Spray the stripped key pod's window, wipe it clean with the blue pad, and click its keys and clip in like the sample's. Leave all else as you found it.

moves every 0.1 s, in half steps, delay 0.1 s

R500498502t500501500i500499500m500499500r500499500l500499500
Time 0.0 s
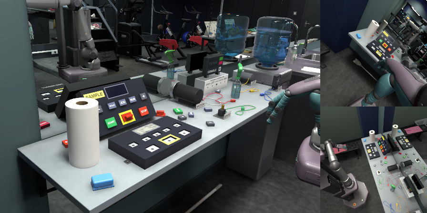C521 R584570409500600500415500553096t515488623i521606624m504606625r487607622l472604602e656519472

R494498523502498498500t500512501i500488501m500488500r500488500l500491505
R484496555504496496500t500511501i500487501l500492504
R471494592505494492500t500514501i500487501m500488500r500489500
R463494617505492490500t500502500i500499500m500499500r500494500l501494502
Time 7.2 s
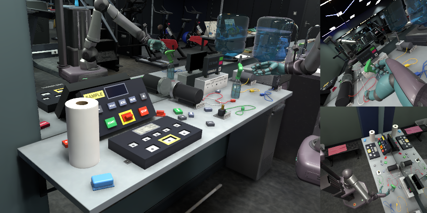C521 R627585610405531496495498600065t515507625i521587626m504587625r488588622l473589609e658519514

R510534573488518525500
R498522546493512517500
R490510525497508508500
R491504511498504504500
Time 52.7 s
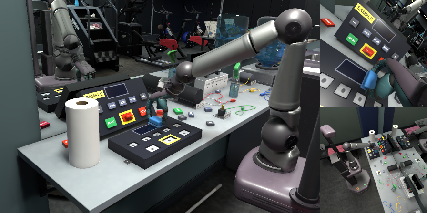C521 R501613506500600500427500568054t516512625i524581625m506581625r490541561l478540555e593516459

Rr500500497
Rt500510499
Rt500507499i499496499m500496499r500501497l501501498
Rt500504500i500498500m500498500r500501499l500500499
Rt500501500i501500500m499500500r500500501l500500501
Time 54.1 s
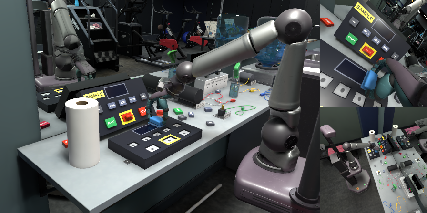C521 R501613506500600500427500568057t515511624i524582626m506583625r490540562l479540556e593516459

Rt500512499i500494499r500500497l501500497
Rt500512499i500494500m500494499r500500497
Ri500494500r500500497l501501498
Rl500501498
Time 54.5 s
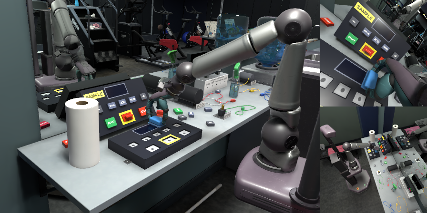C521 R501613506500600500427500568053t515513624i524581625m506581625r490540561l479539555e593516459

Rt501511499r500501497l500500498
R500486496t501510499r500501497l500500498
R497460490500498500500l500501498
R485448465500494500500t501509499i499495499m500495499
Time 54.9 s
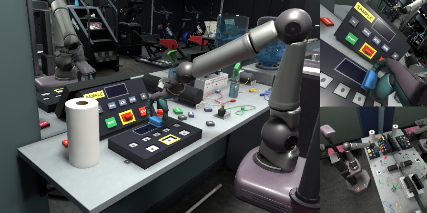C521 R501613506500600500427500568053t515513624i524581626m507581625r490541558l479540553e593516459

R471456430500488500500r499501499
R456474395500482500500t500508499i500496499m500496499l500501499
R448490376500478500500t500507500i500497500m500497500l500501500
R444496368500472500500t500504500i500498500m500498500r500500501l500500501
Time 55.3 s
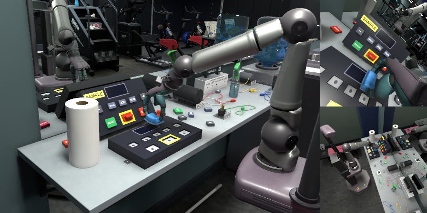C521 R497606497500600500423500564051t515514624i523580625m507580625r490542557l478541551e596516460

R444498366498466500500t500503500i500499500m500499500r500500502l501499502
R443498364498462500500t500502500i500499500r500499503l501499503
R443498364498458500500r500499503l501499503
R443498364498454502500t501504500r500499503
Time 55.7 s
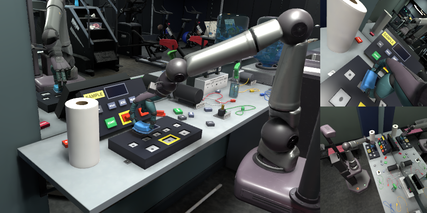C521 R487606476501600500414500550053t515513625i524581625m507581625r490542558l479541553e592516457

R444500366498452502500t501508499i500496500m499496499r500500501
R444504366500450502500t501511499i499495500r500501498l500501498
R444508368500448500500m500495499
R444518368500444500500r500501497
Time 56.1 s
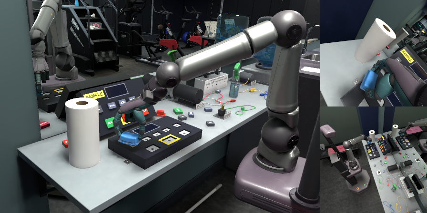C521 R478606454500600500403500526053t516513625i524581625m506581625r490542560l479540555e586518454

R446528370498440500500t500508499i500496500r500501497l500501498
R448542378498436500500t500505500i500497500m500497500r500500499l500500499e421526494
R453554389498434502500t499503500i500498500m500498500l501500500
R463558411498442502500t499502500m500499500r500499502l501499502
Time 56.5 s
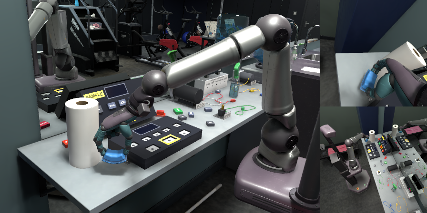C521 R469610433501600501400501494050t516515624i524580625m506580625r490543557l478542552e575521452

R475556438498454502500i500499500r500499503l501499503
R485546465498468502500t500502500m500499500r500500501l500500501
R495536482t501501500i500499500m500499500r500501498l500500499
R500524494t501499500i500502500m500502500r500500498
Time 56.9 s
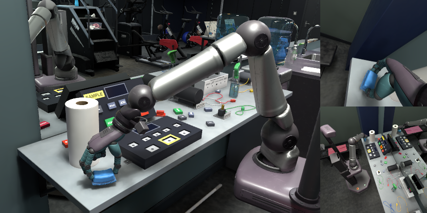C521 R463620420500600500406501466053t515512625i524581626m506581625r490541560l479540554e563526454

R502514498498496500500t500497500i500504500m500504500r500500498l500500499
Rt500493500i500509500m500508500r500499501l500500501
Rt500492500i500507500r500500502
R502498500500500500500t500495500i500504500m500504500r500499506l501498503
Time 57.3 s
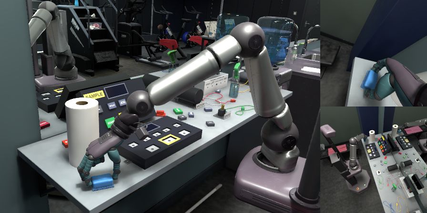C521 R463623420500600500407500462061t515509625i524585626m507585625r490542558l478541553e561527455

Rt500499500l501498503
Rr500499505l501498503
R502494502r500500502l500500502
R502468502r500500502l500500502
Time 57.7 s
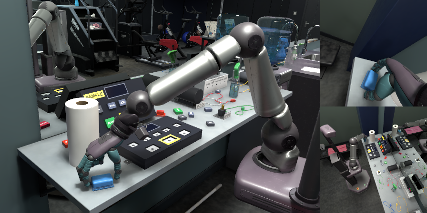C521 R463623419500600500407500462070t515505625i524589626m507589625r490540564l479538556e560527455

R502436502t500503500i500496500m500495500l500501503
R502400502
R504378506502498502500i500496500m500495500r500500501
R503364512502494502500t500503500i500496500m500497500
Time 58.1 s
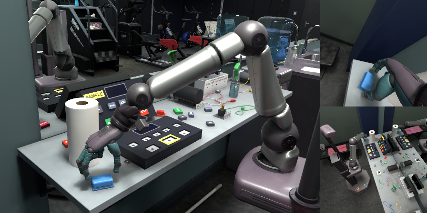C521 R463615420500600500407500462064t515507625i524586626m506585625r490540566l479539560e564525456

R502356520504492502500
R495354535504492502500t500503500
R490358547504492502500t499503500
R479368566504492502500t500503500i500498500m500497500r500500499l500500499
